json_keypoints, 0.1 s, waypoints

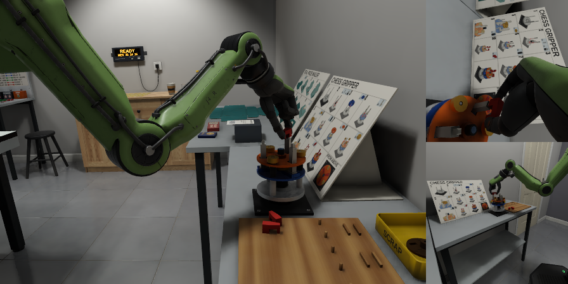R 595 -214 172, 11 -34 -93, 95 32 0, 17, tips 15 24 124, 15 68 125, 6 45 63, -10 43 56. Base. Camera 53 -676 352, 56 78 -27, 80 -59 -5
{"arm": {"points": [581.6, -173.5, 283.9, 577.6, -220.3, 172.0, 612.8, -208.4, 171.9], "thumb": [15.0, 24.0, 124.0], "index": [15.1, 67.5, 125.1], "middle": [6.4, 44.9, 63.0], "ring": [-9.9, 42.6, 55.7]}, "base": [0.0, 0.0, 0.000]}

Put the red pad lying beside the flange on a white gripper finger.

{"arm": {"points": [581.2, -173.1, 281.2, 584.2, -217.7, 169.3, 605.2, -210.6, 169.2], "thumb": [16.1, 38.2, 120.5], "index": [17.1, 53.5, 121.1], "middle": [6.5, 45.0, 62.9], "ring": [-9.8, 42.6, 55.6]}, "base": [0.0, 0.0, 0.001]}
